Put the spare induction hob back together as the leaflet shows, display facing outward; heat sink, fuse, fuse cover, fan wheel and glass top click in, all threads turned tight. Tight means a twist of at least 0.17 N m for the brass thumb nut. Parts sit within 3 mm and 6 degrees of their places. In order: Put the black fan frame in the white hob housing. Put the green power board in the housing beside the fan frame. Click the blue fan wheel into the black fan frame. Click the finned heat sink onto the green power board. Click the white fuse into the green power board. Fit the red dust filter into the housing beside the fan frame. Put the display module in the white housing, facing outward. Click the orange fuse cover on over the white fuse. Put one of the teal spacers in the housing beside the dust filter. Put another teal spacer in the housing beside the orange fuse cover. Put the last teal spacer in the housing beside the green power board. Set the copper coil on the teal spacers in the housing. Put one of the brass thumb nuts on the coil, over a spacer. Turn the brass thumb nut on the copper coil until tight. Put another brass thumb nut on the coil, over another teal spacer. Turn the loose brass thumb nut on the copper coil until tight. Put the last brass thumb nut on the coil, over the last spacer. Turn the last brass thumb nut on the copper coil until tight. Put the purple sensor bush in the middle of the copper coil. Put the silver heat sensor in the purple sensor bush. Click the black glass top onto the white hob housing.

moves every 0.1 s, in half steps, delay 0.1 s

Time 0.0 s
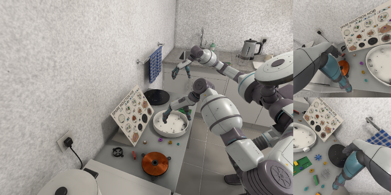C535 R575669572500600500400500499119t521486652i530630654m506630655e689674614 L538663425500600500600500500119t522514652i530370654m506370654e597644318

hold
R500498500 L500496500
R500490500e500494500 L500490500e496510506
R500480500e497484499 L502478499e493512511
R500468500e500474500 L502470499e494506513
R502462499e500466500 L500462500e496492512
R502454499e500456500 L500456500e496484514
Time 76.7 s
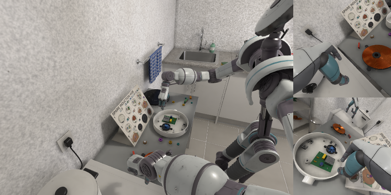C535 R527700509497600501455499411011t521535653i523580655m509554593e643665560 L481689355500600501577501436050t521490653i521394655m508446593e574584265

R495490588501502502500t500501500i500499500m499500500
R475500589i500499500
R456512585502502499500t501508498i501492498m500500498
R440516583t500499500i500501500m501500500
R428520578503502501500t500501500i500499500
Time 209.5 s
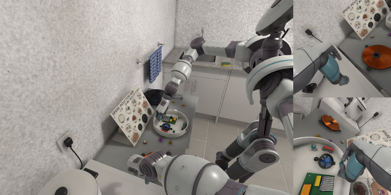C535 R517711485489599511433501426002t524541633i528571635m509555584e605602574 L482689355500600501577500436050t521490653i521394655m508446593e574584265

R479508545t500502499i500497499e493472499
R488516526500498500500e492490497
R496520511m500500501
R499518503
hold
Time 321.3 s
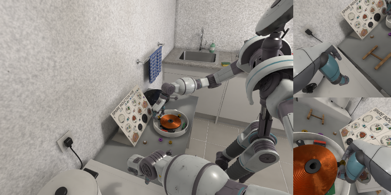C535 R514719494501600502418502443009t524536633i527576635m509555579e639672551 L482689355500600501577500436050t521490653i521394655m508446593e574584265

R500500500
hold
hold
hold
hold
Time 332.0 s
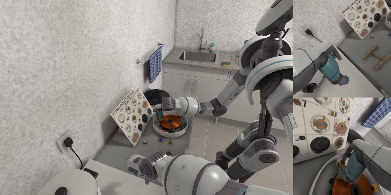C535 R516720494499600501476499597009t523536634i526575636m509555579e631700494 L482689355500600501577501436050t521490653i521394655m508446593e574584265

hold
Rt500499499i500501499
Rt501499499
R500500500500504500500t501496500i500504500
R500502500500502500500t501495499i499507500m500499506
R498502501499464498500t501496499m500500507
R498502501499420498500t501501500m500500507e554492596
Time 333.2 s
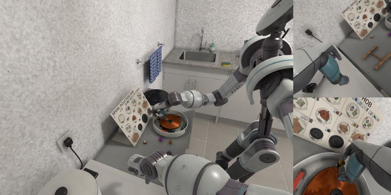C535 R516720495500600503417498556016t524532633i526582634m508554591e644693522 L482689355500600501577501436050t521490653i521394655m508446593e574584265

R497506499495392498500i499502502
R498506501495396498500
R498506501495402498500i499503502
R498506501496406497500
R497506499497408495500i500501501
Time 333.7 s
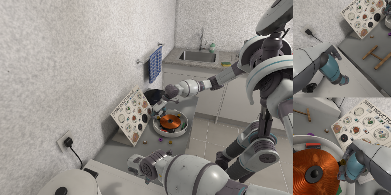C535 R514720494498600503409500458015t524533633i525584636m508554593e642674551 L482689355500600501577500436050t521490653i521394655m508446593e574584265

R496502500497408495500e431458517
R497500499498404496500i500499499
R501502497498400496500
R498498496498396496500
R498498496500392496500
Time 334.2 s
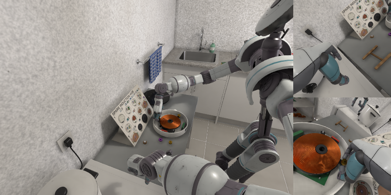C535 R514721494498600502470501404015t524533633i525584635m508554593e625663555 L482689355500600501577500436050t521490653i521394655m508446593e574584265

R500500496502390495500
R499504498502400495500t498499501
R502506499501436493500
hold
R508508503t496497502
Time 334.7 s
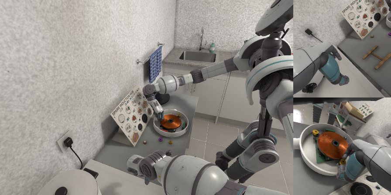C535 R513719492498600501550502413013t527535632i526583635m508554593e602656547 L481690354500600501577500436050t521490653i521394655m508446593e574584265

Rt497497502
Rt500500501i500499500
R498508501499506498500t501504501i500496501
R498508501497512499500
Ri501496500
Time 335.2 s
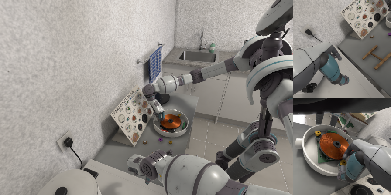C535 R515719493499600502551502414012t523535633i526581635m508554593e602656546 L482689355500600501577500436050t521490653i521394655m508446593e574584265

Rt501500500i500501500
Rt501499499i500498499
R499508503500510500500t501501499i500496499m500500497
R499508503500546500500t501502499i501495499m500499496
R498506505500584500500t501503499m500500496
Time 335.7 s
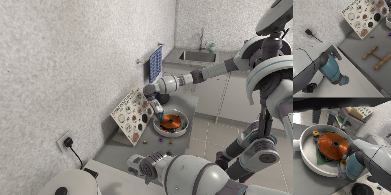C535 R514719492499600501545501411009t524537632i526579634m508554592e603657547 L482689355500600501577501436050t521490653i521394655m508446593e574584265

R499504507498604501500t501504499i501495499m500500496e598528540
R499504507497606504500m501500496
R499502507497602504500m501500496
R501502506497598504500t500503499m500500496
R500502504498594505500m500500496
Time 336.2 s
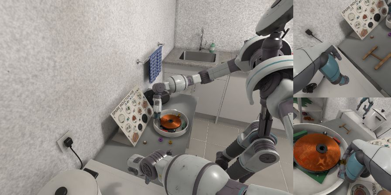C535 R514720493500600502473502404007t525538632i527578635m509554586e625663555 L482689355500600501577501436050t521490653i521394655m508446593e574584265

R500502504498592505500m500500496
R500502504498590505500
R502500504500590504500m500501498
R502500504499592503500
R500502504501600502500
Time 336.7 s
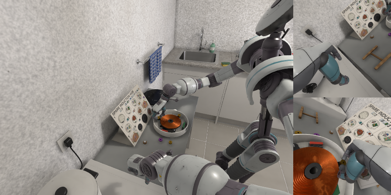C535 R515720494500600500408500461008t524537632i527577635m509554580e641672552 L482689355500600501577501436050t521490653i521394655m508446593e574584265

R502504504503606501500
R502504504503608501500t501506498i500495498m500501499
R501504502503608501500
R503504501504608498500e457558366
R503502501504608498500
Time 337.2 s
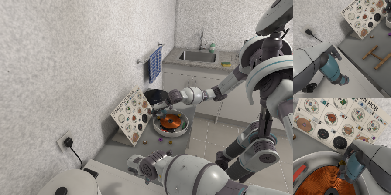C535 R515720494498600499413499549009t524536633i527576634m509556578e644692525 L482689355500600501577501436050t521490653i521394655m508446593e574584265

R500502500504608498500e430530369
R500502500504596498500
R500502500503558496500
hold
hold
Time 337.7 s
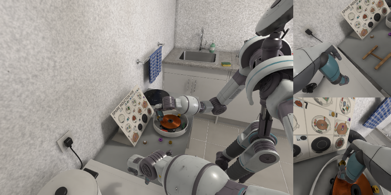C535 R516720494498600499475500597009t524536633i526576635m509556578e631699497 L482689355500600501577501436050t521490653i521394655m508446593e574584265

Rt501506499
R498500501t500503499i500498499
R498500501t500500499i500501500
Rt500499500
Rt500499500i500501500
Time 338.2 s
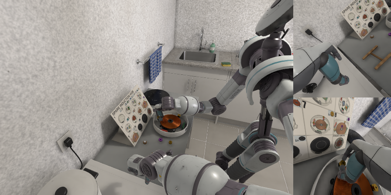C535 R516720494499600500476499597010t524536633i526577635m509556578e630699496 L482689355500600501577501436050t521490653i521394655m508446593e574584265

Rt500499500i500501500
R500500500500504500500t500498500i499502500
R500500500500500500500t500497500i499503500
R498502501502464499500
R498502501502420499500i500503500m500499503e552486597
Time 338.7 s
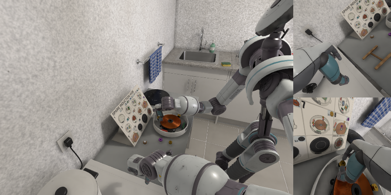C535 R516720494499600500477499597014t523533633i526579635m509556578e630699496 L482689355500600501577501436050t521490653i521394655m508446593e574584265

R499502503499396498500t501501500m500498508
R500500504497390499500m500498508e563460638
R499502503497390499500t500502500i499502501m500500506
R497504499497390499500
R496504497496390500500e522424631
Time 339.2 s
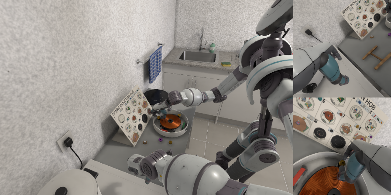C535 R515719495500600503408499540014t524533633i526582634m509554587e643691525 L482689355500600501577501436050t521490653i521394655m508446593e574584265

R497506499495392498500i499502501
R499506503495398498500i499503501
R498504501495404498500
R498504501496408497500
R497504499496410497500e445446534
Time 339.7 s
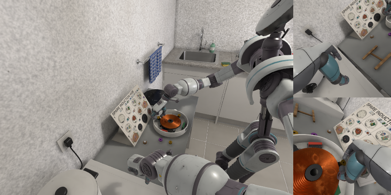C535 R515720494499600503412500452015t524534633i525584635m509554588e641672553 L482689355500600501577500436050t521490653i521394655m508446593e574584265

R497504499496410497500i500500501
R496500497498406496500i500499500m500500502
R496500497500404496500m500500503
R498500496500400496500m500500504
R500500496499394494500
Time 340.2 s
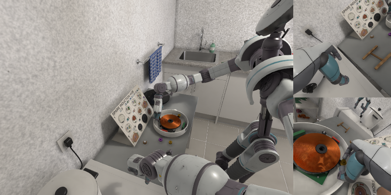C535 R514720494498600502468501405015t524534633i525584636m509554590e625661557 L482689355500600501577500436050t521490653i521394655m508446593e574584265

R500498496500390496500
R499502498500394496500
R499502498500430496500
R504506500502468495500t498498501
R505506502
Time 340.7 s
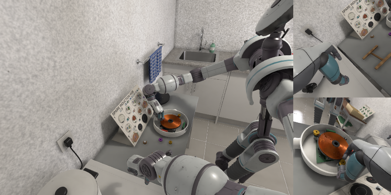C535 R514719492498600501551501414013t525535632i526583635m509554592e602654548 L481690355500600501577500436050t521490653i521394655m508446593e574584265

hold
R500506500499500498500t500499501i500499501m500500501
R498506501499506498500t500504500i500496500
R498506501499512498500t500504500
R501506502499510498500t500504500i500495500
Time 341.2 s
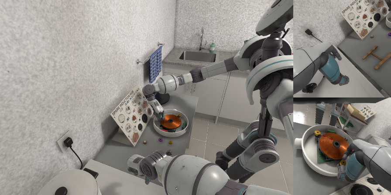C535 R514719493499600501550502413011t524536633i526580635m509554593e601654547 L482689355500600501577500436050t521490653i521394655m508446593e574584265

Rt501497500i500501500
R500506500t501499500i500499500m500500499
R500506500500504500500t501502499i500497499m500500496
R498506501498538501500t501504499i501495499
R499506503498578501500m500500496
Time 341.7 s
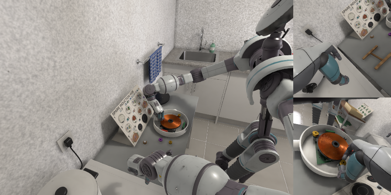C535 R515719493499600501546501411010t524537633i526579635m509554591e602655548 L482689355500600501577501436050t521490653i521394655m508446593e574584265

R500504504499602503500t501505499i501496499m500500496
R501502506499606503500m500500496e604524542
R500502504497602504500i500496499m500500496
R502502504495596504500t500504499m500500496
R501502502498592505500
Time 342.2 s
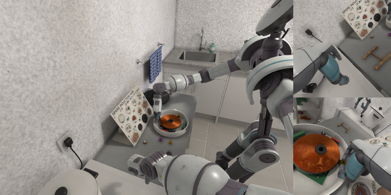C535 R514720493501600502461502408008t524538633i526577635m509555584e623661556 L482689355500600501577501436050t521490653i521394655m508446593e574584265

R501500502498590505500m500500496
R501500502498588505500
R503500501497588504500
R503500501499588503500m500501499
R501500502502594504500
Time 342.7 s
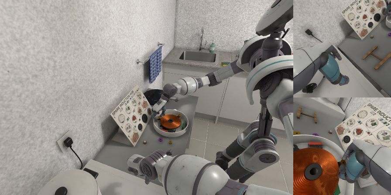C535 R515719494500600500407500463008t523537633i526577635m509555579e640669555 L482689355500600501577501436050t521490653i521394655m508446593e574584265

R501502502503602501500
R501502502503608501500t502506498i501495498
R502502499503608501500
R502502499503608501500e464566371
R502502499504608500500
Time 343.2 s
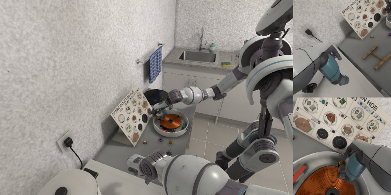C535 R516720494499600498414500550009t524537633i527576635m509556579e644689531 L482689355500600501577501436050t521490653i521394655m508446593e574584265

R500502500504608498500e434540369
R499500498504606498500
R499500498504574498500
hold
R498502501503508496500
